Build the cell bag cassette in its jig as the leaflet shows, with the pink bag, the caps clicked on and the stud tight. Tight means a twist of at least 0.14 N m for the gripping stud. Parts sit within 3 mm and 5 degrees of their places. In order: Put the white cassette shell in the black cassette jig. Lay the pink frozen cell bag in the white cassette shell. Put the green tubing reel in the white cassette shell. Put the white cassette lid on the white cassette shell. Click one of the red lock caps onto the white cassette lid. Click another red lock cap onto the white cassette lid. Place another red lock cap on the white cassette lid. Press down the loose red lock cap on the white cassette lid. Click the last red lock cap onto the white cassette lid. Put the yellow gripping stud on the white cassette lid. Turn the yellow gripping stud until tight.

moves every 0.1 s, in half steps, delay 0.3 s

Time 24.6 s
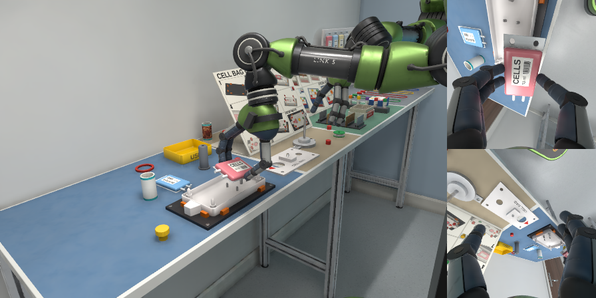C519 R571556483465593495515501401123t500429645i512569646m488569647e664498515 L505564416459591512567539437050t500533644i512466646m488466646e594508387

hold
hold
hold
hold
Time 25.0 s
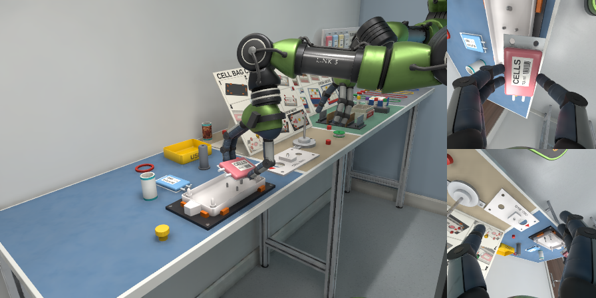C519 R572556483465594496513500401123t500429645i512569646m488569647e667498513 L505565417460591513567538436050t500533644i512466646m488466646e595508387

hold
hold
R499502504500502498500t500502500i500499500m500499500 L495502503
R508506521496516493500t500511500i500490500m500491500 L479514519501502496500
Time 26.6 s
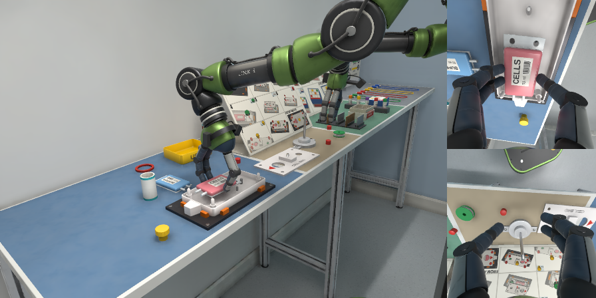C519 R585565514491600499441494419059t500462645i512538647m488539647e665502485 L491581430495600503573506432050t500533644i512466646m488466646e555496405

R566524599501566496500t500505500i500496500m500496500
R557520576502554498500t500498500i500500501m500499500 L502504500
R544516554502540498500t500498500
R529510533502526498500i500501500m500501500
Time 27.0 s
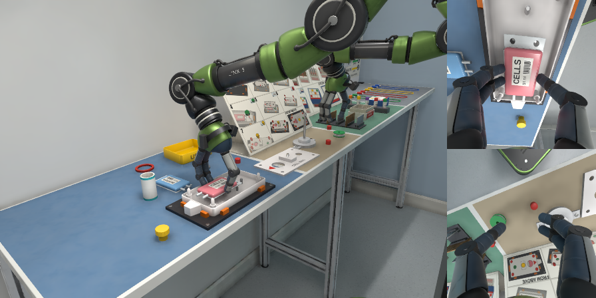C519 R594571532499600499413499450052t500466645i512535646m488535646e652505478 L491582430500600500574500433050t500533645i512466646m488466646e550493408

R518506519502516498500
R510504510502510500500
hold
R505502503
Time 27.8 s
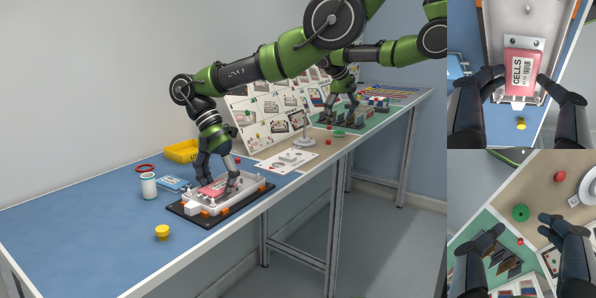C519 R603575544500600500402500479054t500464645i512535647m488535647e644507477 L491583430500600500574500433050t500533645i512466646m488466646e550493408

R502520500500502500500 L504506499502500500500
R502542500 L504516499502500502500
R504560499 L504522499
R504564499 L504524499
R504560499 L502516500
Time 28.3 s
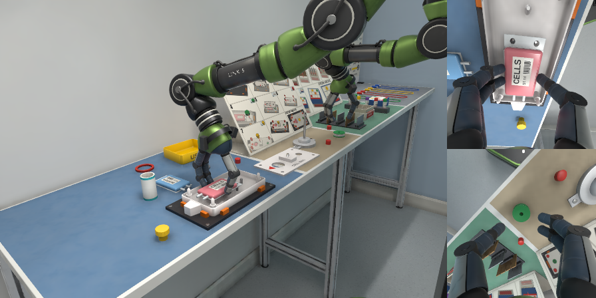C519 R603575544500600500402500479054t500464645i512535647m488535647e643507477 L491583430500600500574500433050t500533645i512466646m488466646e550493408

R502550500
R502532500
hold
hold
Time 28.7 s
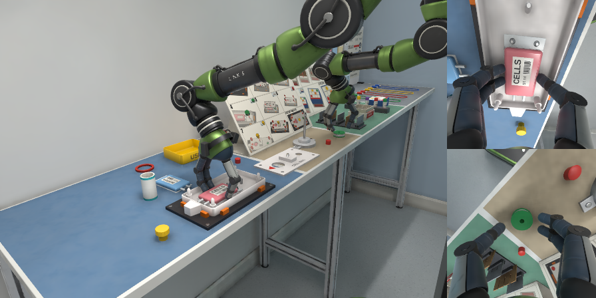C519 R603585544500600500402500479054t500464645i512535647m488535647e642507479 L491587430499600501574501433050t500533645i512466646m488466646e549492409

hold
hold
Rt500508500i500492500m500492500 Lt500488498i500510498m500510498
Rt500512500i500488500m500488500 L502498498t500501500i500501500m500501500
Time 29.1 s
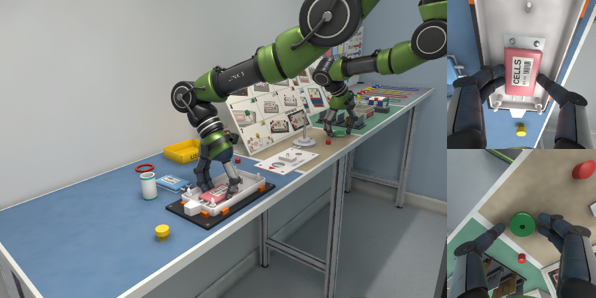C519 R603589545500600500402500480054t500464645i512535647m488535647e641507480 L491587430499600501574501433050t500533645i512466646m488466646e548491409

Rt500512500i500488500m500488500 Lt500502500i500499500m500499500
Rt500503500i500497500m500497500 Lt500503500i500497500m500497500
Rt500509497i500493498m500492498 L502496500
Rt500518493i500486495m500486495 L502494500
Rt500522491i500483494m500482494 L502478500
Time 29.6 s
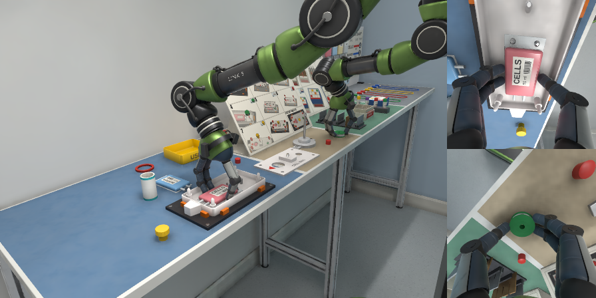C519 R603589545500600500402500479035t500473645i512526647m488526647e641507480 L491587430499600501574501433054t500536645i512465646m488465646e548492409

L502462498
Rt500521492i500482494m500481494 L498456498502504508500
R499496496t500520493 L493458495503506516500t500501500
R493476487500492500500 L495468485506510527500
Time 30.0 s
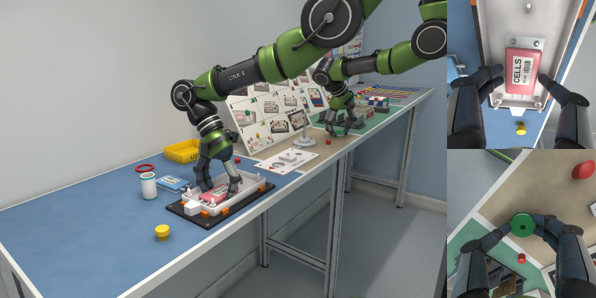C519 R603589545500600500402500479032t500476644i512525646m488525646e641507480 L491585430499600501574501433057t500537645i512463646m488463646e549492408

R482452471500482500500 L498472472505512536500
R464436446500468502500 L512466442504512540500
R447430421501454504500 L527458413502510540500
R433436406501444504500 L536462388499506533500
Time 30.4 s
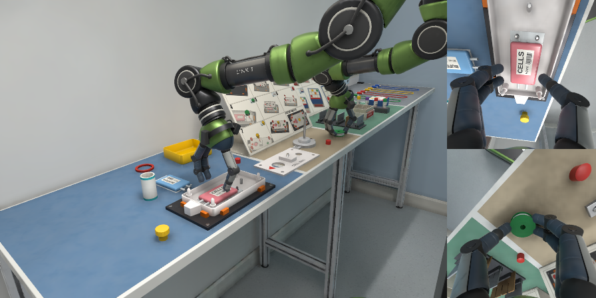C519 R603588544500600500403500478032t500476644i512525646m488525646e642507479 L490579429490599503571509430058t500537645i512463646m488463646e556497405

R423442398501438506500 L539472373495504526500
R417452397501438506500 L537486365493500516500
R411462398501438506500 L535492364490498510500
R405472399501438506500 L535494364489496508500
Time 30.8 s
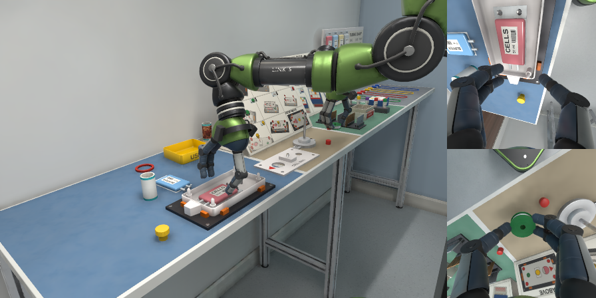C519 R594577532499600501411499454032t500476644i512525646m488525646e650506478 L493573416470595505564524427058t500538645i512463646m488463646e576506395

R401478400501440506500 L535494364487494507500
R398484403501440506500 L535492364487494505500
R396488403501442506500 L535492366487494505500
R394492406501444504500 L533490368487494505500
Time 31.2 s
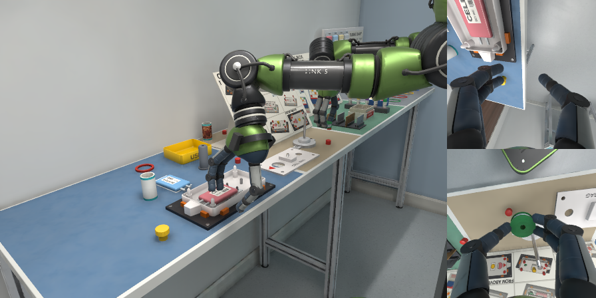C519 R580571515496600501432498427032t500476644i512525646m488525646e655505486 L498572394464593500563524426058t500538645i512463646m488463646e590508388

R392494406500446502500 L533492375489494504500
R390496407500446502500 L526492399491496504500
R390496407500446502500 L521494424492498502500
R392496406500446500500 L512496452494498501500
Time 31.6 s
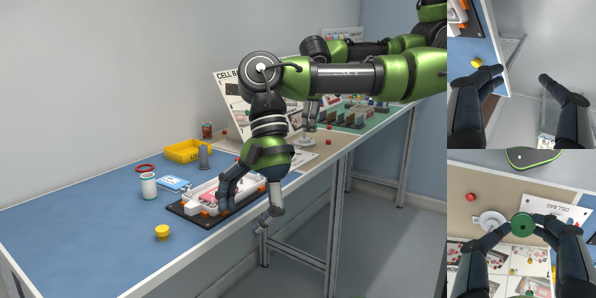C519 R563569500494600501458499409032t500476644i512525646m488525646e647507492 L504570372462592493564521427058t500538645i512463646m488463646e599508386

R395494408500446500500 L508498472
R395494408500446498500 L507498484496498501500
R397496407500446498500 L506498489
R396498405500446498500
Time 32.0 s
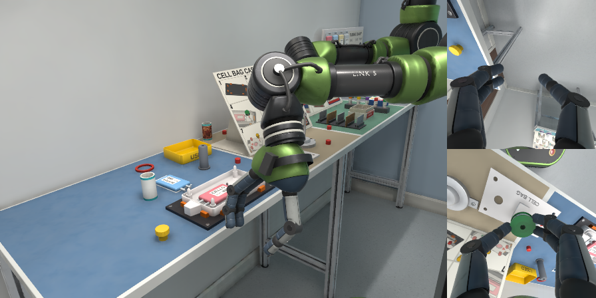C519 R545569485494600500487499401032t500476644i512525646m488525646e632508491 L507570360461592489565519427058t500538645i512463646m488463646e603508386

R398502405502444498500
R400510405502442498500
R402520404502440498500
R411532406502440498500
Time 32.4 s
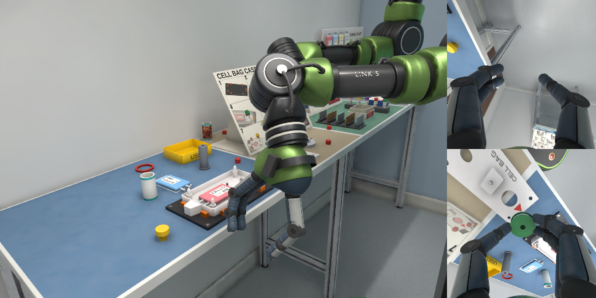C519 R528569469496600499518500402032t500476644i512525646m488525646e616507485 L507570358461591488566518427058t500538645i512463646m488463646e603508386

R420540413502444498500
R443544432502456498500
R464542456500470498500
R483534479500484500500 L502498502
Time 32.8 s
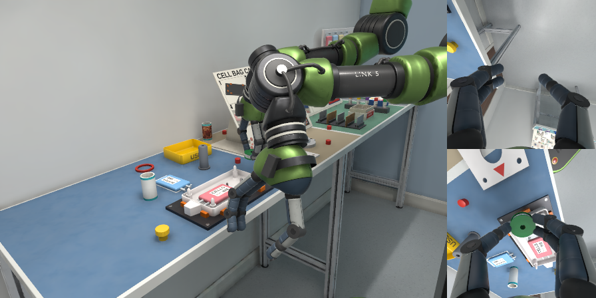C519 R513572454498600500549500413032t500476644i512525646m488525646e601502477 L507570358461591488566518427058t500538645i512463646m488463646e603508386

R494524493
R500514500
R502508502
hold
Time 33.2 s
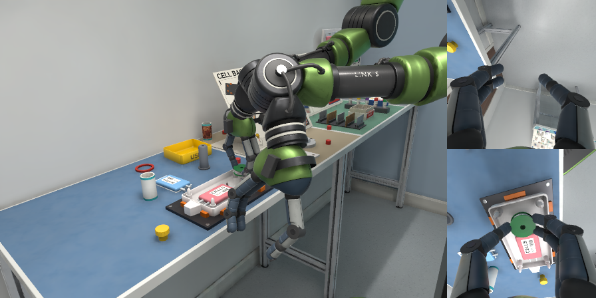C519 R506579446500600500563500422032t500476644i512525646m488525646e591497470 L507570358461591488566518427058t500538645i512463646m488463646e603508386

hold
R502500502
hold
hold
hold
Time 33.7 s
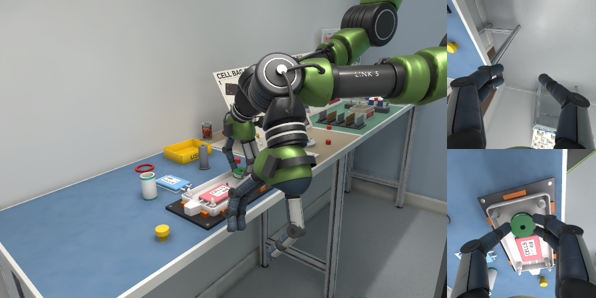C519 R506581446500600500563500422032t500476644i512525646m488525646e590496470 L507570358461591488566518427058t500538645i512463646m488463646e603508386

hold
R505498503 L503498504
hold
L503498504
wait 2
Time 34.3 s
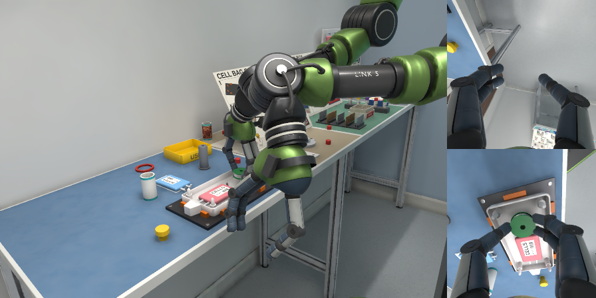C519 R506581446500600500563500422032t500476644i512525646m488525646e590497470 L507570358461591488566518427058t500538645i512463646m488463646e603508386

R501506504498500498500
R499514506495500497500
R499522506
R501524506
R503524504498500500500t500519494m500480493
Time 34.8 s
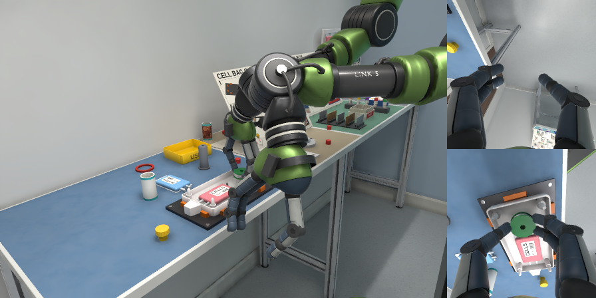C519 R506581447500600500563500422032t500476644i512525646m488525646e591497470 L507570358461591488566518427058t500538645i512463646m488463646e603508386

R502520502
R502514502
hold
hold
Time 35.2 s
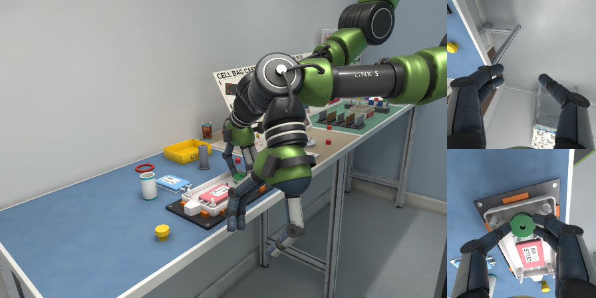C519 R506585447501600498563498422032t500476644i512524646m488525646e588496470 L507570358461591488566518427058t500538645i512463646m488463646e603508386

hold
Rt500515495i500487496m500485495 L512500526509492502500t500496500i500504500m500504500
R502498502t500505499i500495499m500495499 L523502552515482503500t500493500i500507500m500507500
Rt500499500i500501500m500501500 L535504580525474503500i500505500m500505500
R502496502t500498500i500502500m500502500 L543506595529468504500t500498500
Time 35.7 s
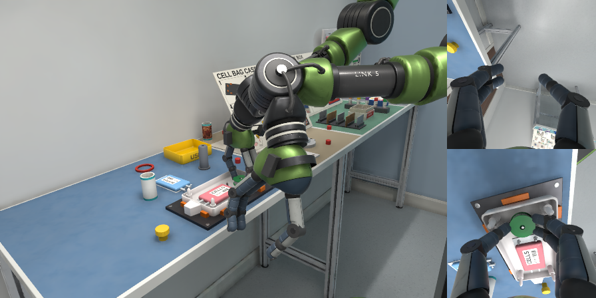C519 R506587447501600498563498422032t500475644i512524646m488524646e588495469 L507570358461591488566518427058t500538645i512463646m488463646e603508386

Rt500497500i500503500m500503500 L547506605533464503500t500496500i500505500m500505500
R502494502t500497500i500503500m500503500 L548506610535462503500t500496500
R502476502 L550506612537460500500i500505500m500505500
R503454504i500502500m500502500 L549506614536462498500t500493499i500505499m500505499
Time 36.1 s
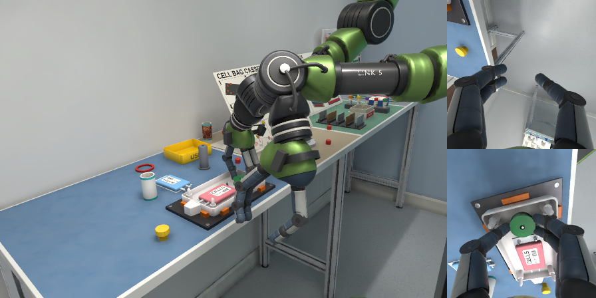C519 R506587447501600498563498422036t500473644i512526646m488526646e588495470 L511570368460592493573527438047t500532645i512468646m488468646e607508386

R510438516t500498500i500502500m500502500 L549504616536462496500t500485496i500511497m500511497
R520430537500500498500t500498501 L548502621536462495500t500497500i500503500m500503500
R537436568 L546500623535460491500t500505501i500498501m500498501
R550444594501502496500i500501500 L547500625532460489500
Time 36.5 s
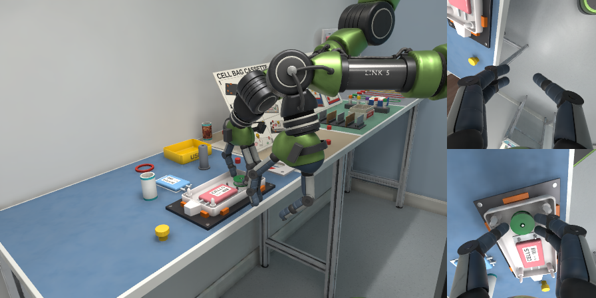C519 R506584447501600498563498422041t500471644i512529646m488529646e589496470 L518572386460591501584538461037t500527645i512473646m488473646e612507384

R561460614501502494500 L543498628532460487500
R565474623501502494500 L544498630532460485500
R566488627501502494500 L542498632531460483500
R568496627501502494500t500499500 L543498634531460481500
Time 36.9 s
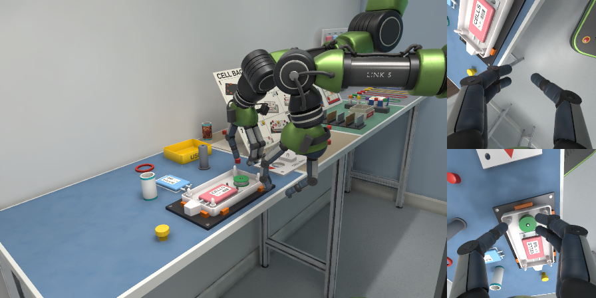C519 R510573456502600498563497422045t500469645i512530646m488530646e599502477 L525572406461592509591540488034t500526645i512475646m488475646e614507381

R571502624501502494500 L543498634528460480500
R577504621500502492500 L541498634528460478500
R586504615500502492500 L541496634528460478500
R593502609500502492500 L541496634528460478500
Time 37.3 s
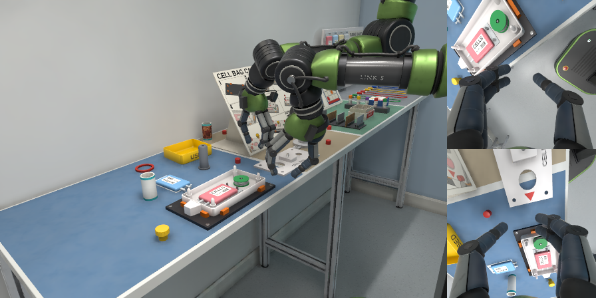C519 R520570476505600497562495422045t500468645i512530646m488530646e611506485 L531572427466593516594532514037t500528645i512474646m488474646e612507379

R602502603501504494500 L541498634526460476500
R606502596501504494500 L541498634526460476500
R609502591501504494500 L540502633523460475500
R612504587500506492500 L537506627523460475500
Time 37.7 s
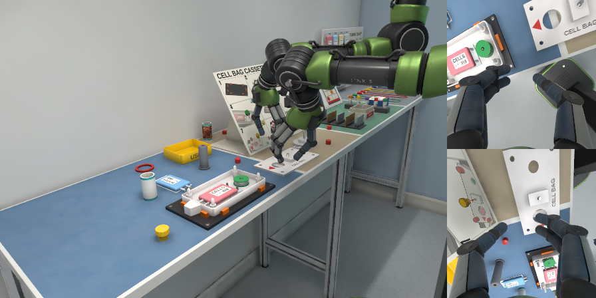C519 R533571495509600497561492421046t500468645i512530646m488530646e624508490 L538572449472593522590518539037t500528645i512474646m488474646e607508379

R614502586500508492500 L533510606518466480500
R614502586498510492500 L526512582515474485500
R612502587498510492500 L515510554510484490500
R611502589498512492500 L511508532507490492500
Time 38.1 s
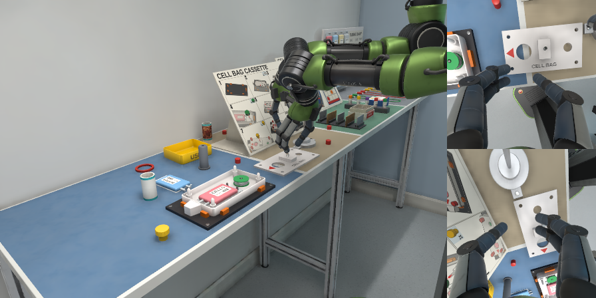C519 R549571511513599496558489420046t500468645i512530646m488530646e638508490 L544572470479594528581500559037t500528645i512474646m488474646e601508382

R609502591500514492500 L506504517505494497500
R606500596501518494500 L504502511504496497500
R599500602503520495500
R592498607504522499500
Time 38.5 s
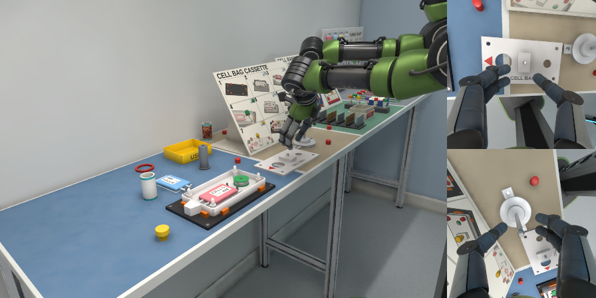C519 R567572525517598494553486417046t500468645i512530646m488530646e648507485 L547574481482593532573491568037t500528645i512474646m488474646e597508386

R584498615507526503500
R576500619510528508500
R571502616514530516500
R567506602515530521500
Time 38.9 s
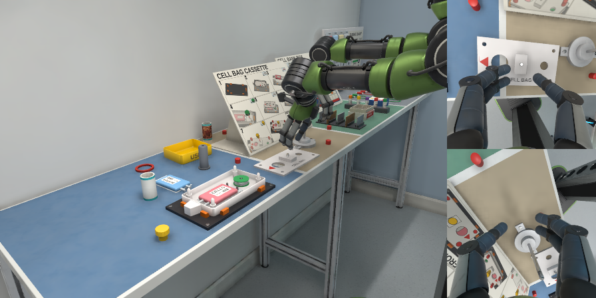C519 R583572542518598492544484411046t500468645i512530646m488530646e648506477 L547574483483593533571489569037t500528645i512474646m488474646e597508386

R555506578515524521500
R542506553514518518500
R527504529
R517502513506506507500
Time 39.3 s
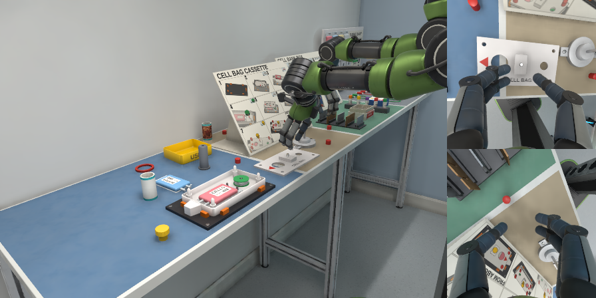C519 R595573560510599494530491405046t500468645i512531646m488530646e642507475 L547575483483593533571489569037t500528645i512474646m488474646e597509386

R511502506503504504500
R507500505503504504500
R507500503
hold
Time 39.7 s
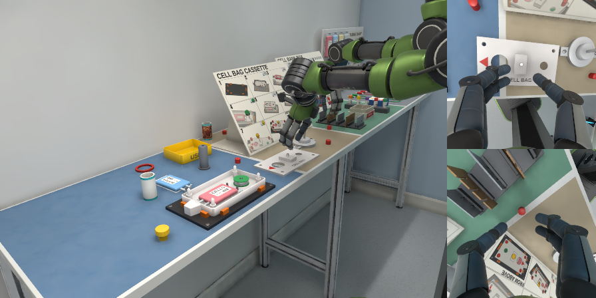C519 R600574567501600499523499403046t500468645i512530646m488530646e639506473 L547575483483593533571489569037t500528645i512474646m488474646e597508386

hold
hold
hold
hold
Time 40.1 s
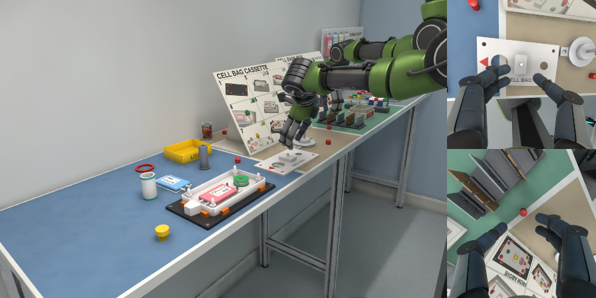C519 R601574568500600500521500402046t500468645i512531646m488530646e639506473 L547575483483593533571489569037t500528645i512474646m488474646e597509386

R499500496 L500500498
L499500496
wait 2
R502498498
hold
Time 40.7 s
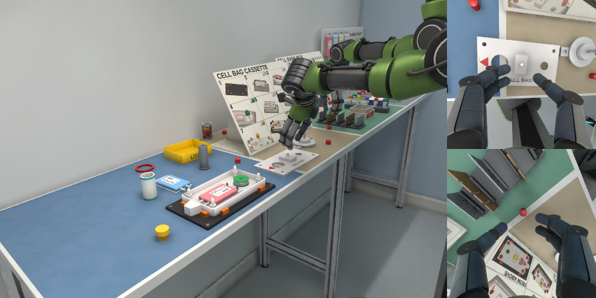C519 R601574568500600500521500402046t500468645i512531646m488530646e639506473 L547575483483593533571489569037t500528645i512474646m488474646e597509386

hold
L498504502493500497500
L497510507486500493500
L495518513477500488500
L492522518470500486500
L490524519468500484500
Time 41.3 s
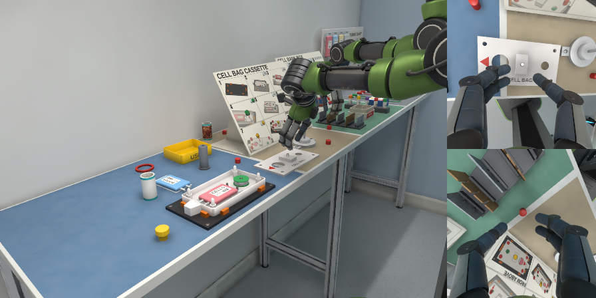C519 R601574568500600500521500402046t500468645i512531646m488530646e639506472 L547575483484594531571489569037t500528645i512474646m488474646e597508386

L490526519466500483500
L491530516468500484500
L493536516472500485500
L496540509481500490500
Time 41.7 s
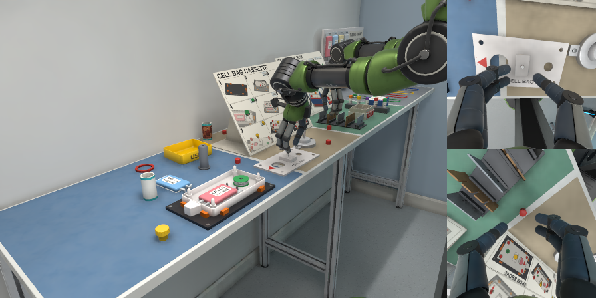C519 R601574568500600500521500402046t500468645i512531646m488530646e639506472 L545579485491598516571495571037t500528645i512474646m488474646e590508395

L499542504489500494500
L500530500
L502516498
hold
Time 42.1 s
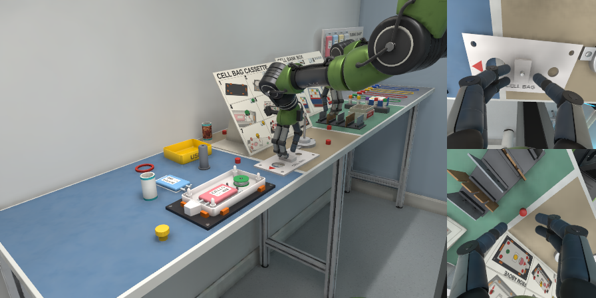C519 R601574568500600500521500402046t500468645i512531646m488530646e639506472 L544585487499600502570499571037t500528645i512474646m488474646e582505406

hold
hold
Lt500493500i500505500m500505500
Lt500490500
Lt500496500
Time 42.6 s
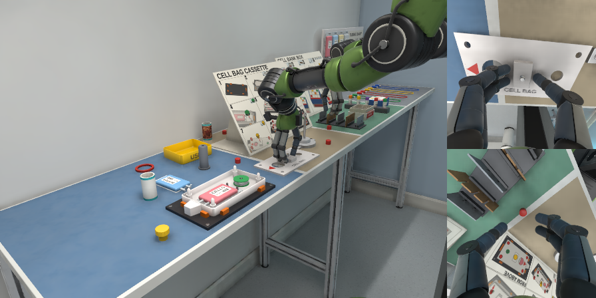C519 R601574568500600500521500402046t500468645i512531646m488530646e639506472 L544588487500600500570500571037t500528645i512474646m488474646e580504409

Lt500502500i500505500m500505500
L500492498t500496499i500503499m500503499
L502480498t500486495i500509497m500509497
L496462493t500477491i500515494m500515494
R502498498 L488444482t500477490i500517494m500517494
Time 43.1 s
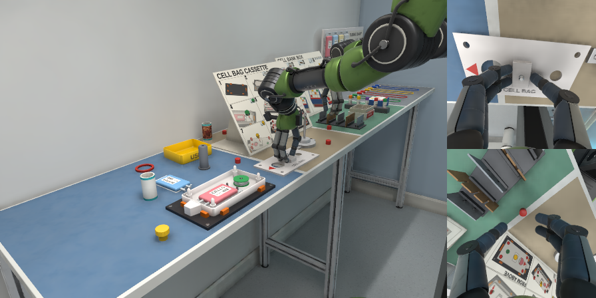C519 R601574568500600500521500402046t500468645i512531646m488530646e639506472 L544588487500600500570500571029t500523645i512478647m488478647e580504409

L471434461500498502500i500518493m500518493
L452434437498498502500
L433438416498496502500t500479492
L422446404
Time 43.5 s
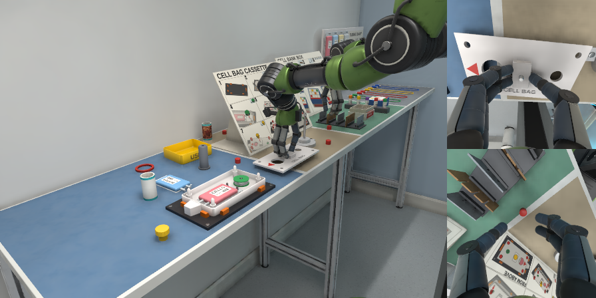C519 R601574568500600500521500402046t500468645i512531646m488530646e639506472 L544584487500600500570500571025t500520644i512479646m488479646e581505407

L417456399
L415470397498498500500
L413480396
L409490397500498500500
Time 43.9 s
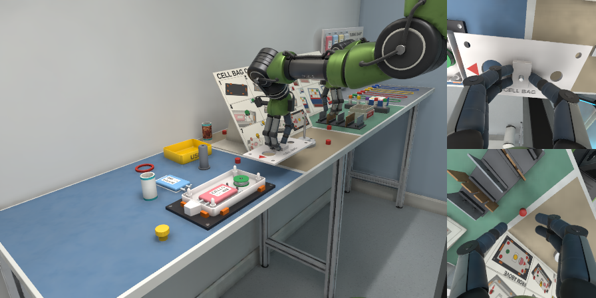C519 R601574568500600500521500402046t500468645i512531646m488530646e639506472 L534574475499600500569501572024t500520644i512479646m488479646e583506401

L409494397500498500500
L409498397500498500500
L411500398
L414502402500498498500
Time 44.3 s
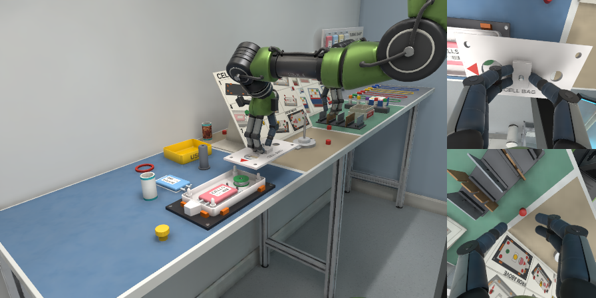C519 R601574568500600500521500402046t500468645i512531646m488530646e639506472 L520570459499600500569501573024t500520644i512479646m488479646e580506397

L427508417
L451518441
L475522467
L491520486
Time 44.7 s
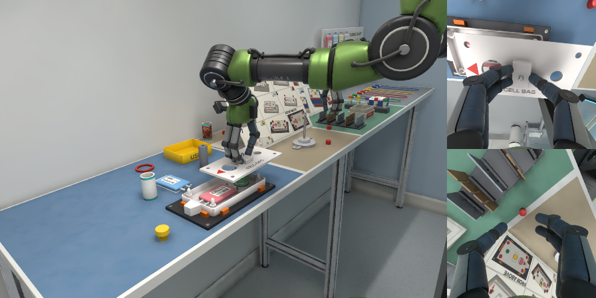C519 R600574568500600500521500402046t500468645i512531646m488530646e639506472 L506570443499600501568500573024t500520644i512479646m488479646e574505396

L499514494
L502510498
hold
L500502500
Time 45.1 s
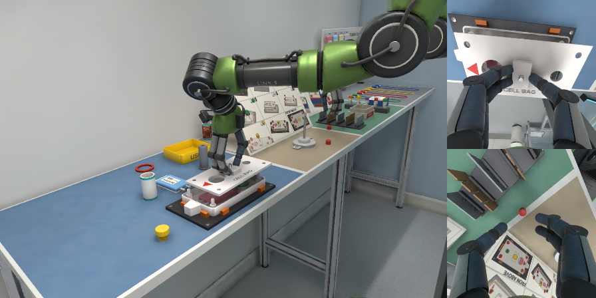C519 R600574568500600500521500402046t500468645i512531646m488530646e639506472 L499573435500600501567499574024t500520644i512479646m488479646e569504395

hold
hold
hold
R502520500496500499500t500504500i500497500m500496500 L490506500496500503500
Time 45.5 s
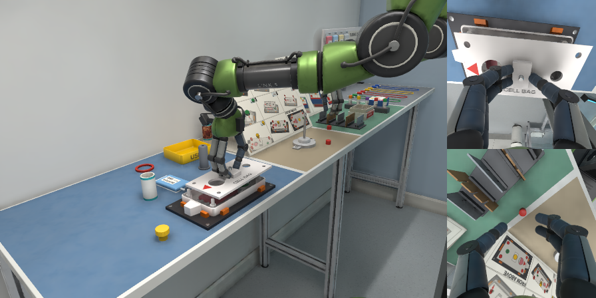C519 R601574568500600500521500402046t500468645i512531646m488530646e639506472 L499575435500600500567500574024t500520644i512479646m488479646e568503395

R502542500494500499500t500505500i500496500 L480516500495500505500
R502562500492500500500m500495500 L478522501
R502566502492500500500t500505500i500496500m500496500 L486526501
R500562502t500505500i500496500m500496500 L496526499
